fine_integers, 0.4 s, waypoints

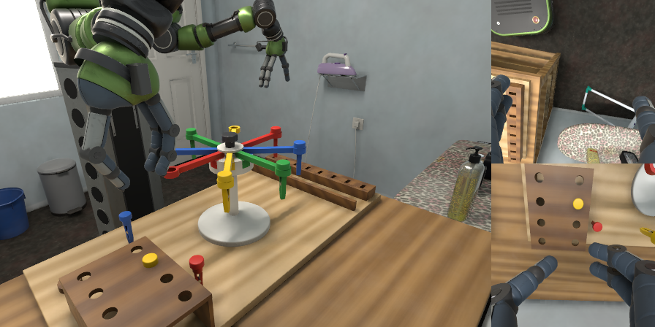R 529 -439 283, 0 3 -100, 11 99 3, 34, tips 0 -26 146, 12 25 147, -12 25 147. L 331 385 258, 0 0 -100, 17 99 0, 126, tips 0 75 145, 12 -74 147, -12 -74 147. Base. Camera 836 -680 449, -48 78 -41, 86 51 -3
52920,-43855,28328,-1753,-31329,-405,3367,0,-2582,14574,1152,2493,14676,-1151,2498,14651,33087,38470,25845,2651,31290,-73,12610,0,7518,14543,1151,-7408,14653,-1152,-7408,14653,0,0,0

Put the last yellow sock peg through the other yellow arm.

52764,-44278,28210,-1817,-31342,-315,3350,0,-2576,14578,1152,2526,14684,-1151,2445,14642,32956,38080,26042,2635,31268,-22,12610,0,7519,14543,1151,-7410,14652,-1151,-7410,14652,-39,-142,-5
